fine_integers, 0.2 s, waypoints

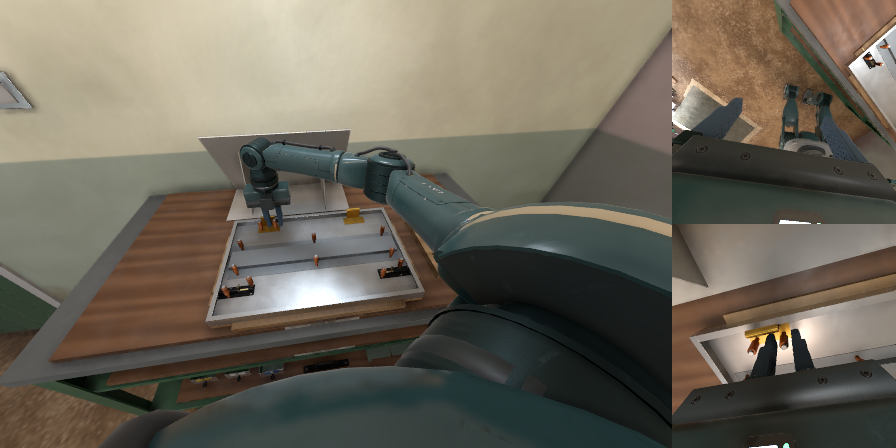R 588 -223 55, 0 0 -100, -51 -86 0, 21. L 333 249 372, 0 0 -100, 0 -100 0, 110. Base. Head -39 42. Camera 94 -53 487, 58 -47 -67, -63 -78 0
58821,-22276,5481,30270,-8307,13,2104,33331,24861,37195,31414,-5,6,11000,0,0,0,-6801,7314

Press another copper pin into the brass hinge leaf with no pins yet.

58821,-22276,5781,30272,-8306,16,2104,33327,24866,37182,31412,-5,5,11000,-3,-3,-1,-6782,7293
